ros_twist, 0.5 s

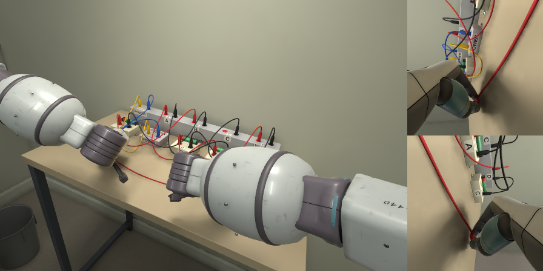R 749 -317 26, 6 -76 -65, 99 -4 13, 0, tips 19 47 153, 25 71 156, 9 55 79. L 748 224 22, 7 75 -66, -99 -4 -14, 0, tips 17 -48 153, 24 -72 156, 9 -54 80. Base. Camera 260 -314 483, 82 30 -48, 40 -91 11

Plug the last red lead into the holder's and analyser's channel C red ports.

right_twist: {linear: {x: -0.023, y: 0.011, z: 0.086}, angular: {x: 0.76, y: 0.03, z: 0.02}}
right_gripper: {position: 0.000}
right_thumb: {thumb_x: -0.002, thumb_y: -0.013, thumb_z: 0.005}
right_index: {index_x: -0.004, index_y: 0.018, index_z: 0.008}
right_middle: {middle_x: 0.000, middle_y: 0.002, middle_z: -0.002}
left_twist: {linear: {x: -0.023, y: -0.032, z: 0.087}, angular: {x: -0.76, y: 0.03, z: 0.00}}
left_gripper: {position: 0.000}
left_thumb: {thumb_x: -0.002, thumb_y: 0.009, thumb_z: 0.004}
left_index: {index_x: -0.004, index_y: -0.015, index_z: 0.007}
left_middle: {middle_x: 0.000, middle_y: -0.002, middle_z: -0.002}
cmd_vel: {linear: {x: 0.000, y: 0.000}, angular: {z: 0.000}}
